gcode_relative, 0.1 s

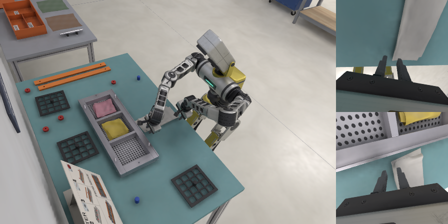R 537 8 41, 0 -33 -94, 1 -94 33, 27. L 313 4 41, 0 -33 -94, 1 -94 33, 28. Base. Camera 1074 847 1267, -42 -54 -73, -84 53 9

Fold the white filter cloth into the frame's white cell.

T1 G91 G1 X-0.1 Y0.3 Z5.9 A1.5 B0.1 C0.0 S29.2
T2 G91 G1 X0.2 Y1.2 Z5.5 A1.5 B0.0 C0.0 S29.4
